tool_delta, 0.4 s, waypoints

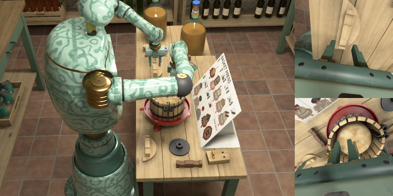R 129 1157 1283, 0 100 1, -24 1 -97, 19. L 29 1280 1594, 0 100 1, 100 0 2, 43. Base. Camera 1366, -1 70 71, 100 1 0

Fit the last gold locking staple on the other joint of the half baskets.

R590603523499501552501 L500500500 B500500500
